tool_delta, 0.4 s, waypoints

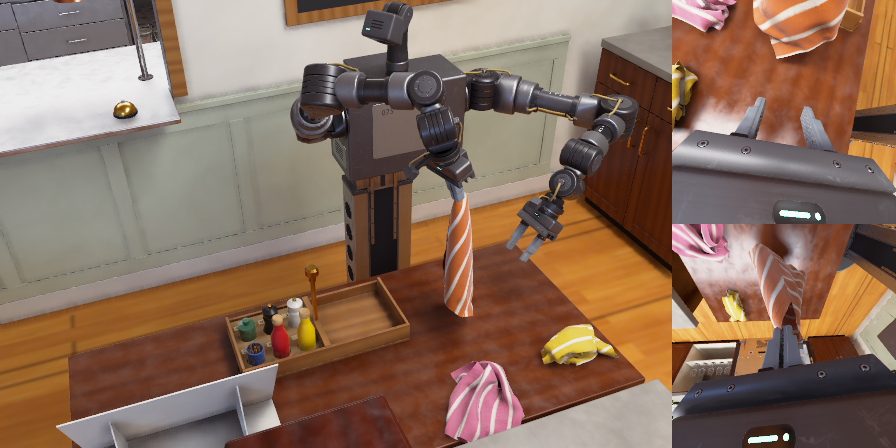R 239 866 1337, 28 94 20, -56 0 83, 3. L 425 1117 1445, -56 79 -25, -41 -1 91, 50. Base. Camera 1272, -3 57 82, 100 4 0

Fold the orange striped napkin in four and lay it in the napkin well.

R500500500500500500501 L500500500 B500500500
